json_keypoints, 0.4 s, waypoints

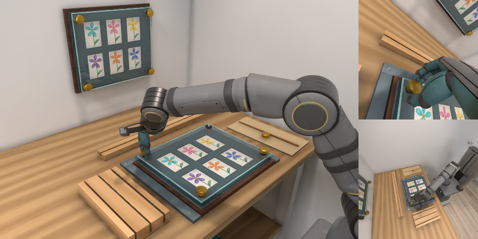R 579 165 51, -1 0 -100, 89 -46 -1, 26, tips 13 19 105, 20 59 105, 5 57 105. Base. Camera 12 585 511, 64 -62 -45, -68 -73 2
{"arm": {"points": [580.3, 165.5, 170.8, 558.5, 176.0, 51.0, 599.5, 154.8, 50.6], "thumb": [13.1, 19.1, 104.5], "index": [19.9, 58.5, 105.0], "middle": [5.2, 57.0, 104.7]}, "base": [0.0, 0.0, 0.000]}

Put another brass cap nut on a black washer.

{"arm": {"points": [578.4, 167.0, 172.2, 556.6, 157.5, 52.3, 600.0, 174.7, 52.2], "thumb": [13.1, 19.5, 104.5], "index": [19.9, 58.3, 105.0], "middle": [5.1, 58.1, 104.7]}, "base": [0.2, -0.8, 0.000]}
